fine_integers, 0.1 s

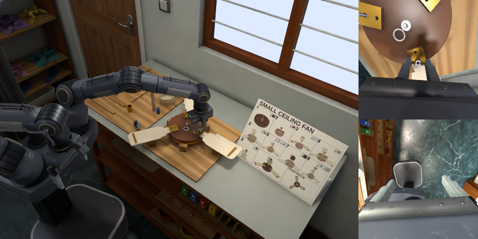R 395 -207 400, 0 0 -100, 0 -100 0, 110. L 615 394 112, 0 2 -100, 64 77 1, 32. Base. Camera 948 -627 1201, -29 66 -69, 92 39 -1
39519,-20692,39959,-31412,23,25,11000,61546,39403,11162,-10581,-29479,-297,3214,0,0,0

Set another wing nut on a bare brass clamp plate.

39508,-20693,39959,-31409,22,9,11000,61527,39459,10582,-10571,-29447,-275,0,-11,-4,0
